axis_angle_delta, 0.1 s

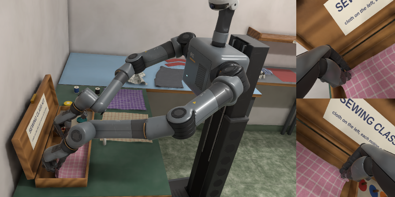R 727 -20 852, 1 6 -100, 98 -17 0, 0, tips 14 41 124, 23 47 124, 6 51 124, -14 43 56. L 760 175 851, -1 -6 -100, -99 17 0, 0, tips 18 -39 123, 24 -55 125, 6 -53 124, -14 -43 56. Camera 715 984 1625, -31 -82 -48, -95 29 12

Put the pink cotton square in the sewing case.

right position: 0.9 -0.2 -0.9; rotation: -0.21 -0.93 -0.31 0.2; thumb: 0.5 2.4 -0.9; index: -0.1 -1.0 -0.4; middle: 0.0 -1.0 -0.5; ring: 0.0 0.0 0.0
left position: 0.9 -0.1 -0.8; rotation: 0.32 -0.92 0.23 0.3; gripper: 0.0; thumb: 0.1 -1.6 -0.6; index: -0.1 1.1 -0.4; middle: 0.0 0.8 -0.4; ring: 0.0 0.0 0.0
